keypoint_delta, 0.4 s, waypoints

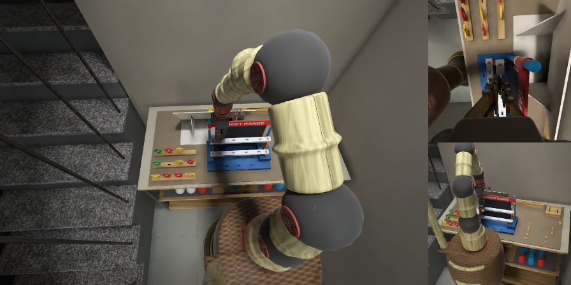R 35 800 481, 0 100 0, -4 0 100, 5. Base. Camera 1036, 0 88 48, 100 0 0

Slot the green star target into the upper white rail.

R502503503499500505500500495 B500500500
